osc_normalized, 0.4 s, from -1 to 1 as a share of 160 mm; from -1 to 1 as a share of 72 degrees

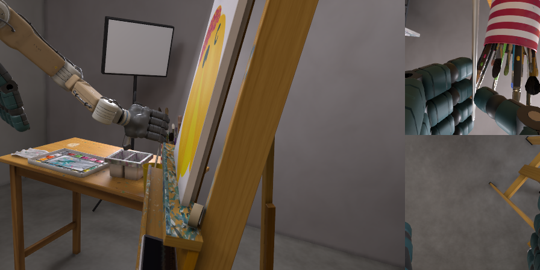R 656 52 437, 0 0 -100, 0 100 0, 156, tips 0 -96 181, 43 93 184, 14 93 184, -14 93 184, -43 93 184. L 266 783 259, 0 94 -33, -98 -6 -19, 0, tips 0 15 179, 43 -9 183, 14 -9 183, -14 -10 183, -43 -9 183. Camera 1301 -20 566, -68 69 -23, 69 72 9

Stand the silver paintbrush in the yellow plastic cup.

[0.000, 0.000, 0.000, 0.000, 0.000, 0.000, -1.00, 0.000, 0.000, 0.000, 0.000, 0.000, 0.000, 0.000, 0.000, 0.000, 0.000, 0.000, 0.000, 0.000, 0.000, 0.000, 0.000, 0.000, 0.000, 0.000, 0.000, 0.000, 0.96, 0.000, 0.081, 0.028, 0.000, -0.048, 0.013, 0.000, -0.059, 0.019, 0.000, -0.060, 0.020, 0.000, -0.053, 0.019]
